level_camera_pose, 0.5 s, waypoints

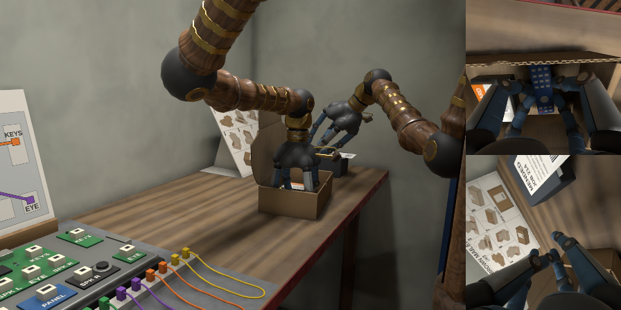R 300 260 1348, -48 76 44, -36 29 -89, 0, tips 0 26 162, 32 5 189, -1 35 190, -32 4 190. L 182 383 1095, 0 100 0, 34 0 -94, 40, tips 0 33 176, 25 -14 172, 9 -26 173, -29 11 173. Base. Camera 401, 0 22 98, 100 -1 0
R575565587452576544464529411000t500500500i500500500m500500500r500500500 L545596524500600500534500406040t500500500i500500500m500500500r500500500 B500500500

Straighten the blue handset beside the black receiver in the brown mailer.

Rt500501499i501500501m500498499 L544596524500600500532500405048t500504501i507504502m499495501r497497501
